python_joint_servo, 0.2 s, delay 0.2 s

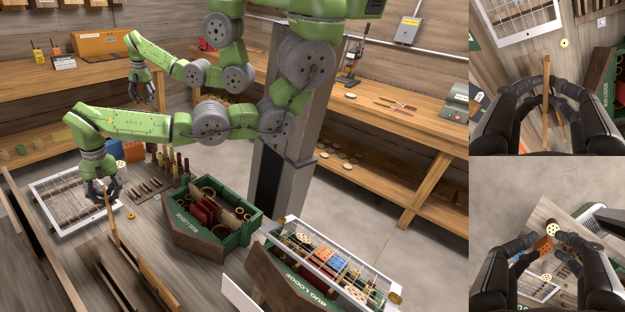R joints 56 -24 96 38 125 142 -72, 307 -531 1062, -1 0 -100, -78 63 1, 25, tips 18 -21 146, 18 21 147, -18 21 147, -18 -20 147. L joints -24 18 57 23 41 -121 62, 570 -15 1003, 0 1 -100, -100 4 0, 2, tips 18 8 145, 18 -11 146, -18 -11 145, -18 8 146. Torso joints 832. Base. Camera 576 656 1581, -46 -68 -57, -85 52 7
right.servo_j([0.976, -0.422, 1.673, 0.663, 2.174, 2.475, -1.261])
right.gripper.move(0.025)
right.move_thumb(0.018, -0.021, 0.146)
right.move_index(0.018, 0.021, 0.147)
right.move_middle(-0.018, 0.021, 0.147)
right.move_ring(-0.018, -0.020, 0.147)
left.servo_j([-0.413, 0.313, 0.996, 0.398, 0.713, -2.107, 1.090])
left.gripper.move(0.002)
left.move_thumb(0.018, 0.008, 0.145)
left.move_index(0.018, -0.011, 0.146)
left.move_middle(-0.018, -0.011, 0.145)
left.move_ring(-0.018, 0.008, 0.146)
torso.move(0.832)
base.move(0.000, 0.000, 0.000)

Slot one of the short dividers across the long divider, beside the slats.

right.move_ring(-0.018, -0.021, 0.147)
left.servo_j([-0.492, -0.111, 1.368, 0.562, 0.812, -2.299, 0.969])
left.gripper.move(0.000)
left.move_thumb(0.018, -0.015, 0.131)
left.move_index(0.018, 0.024, 0.124)
left.move_middle(-0.018, 0.024, 0.124)
left.move_ring(-0.018, -0.027, 0.122)
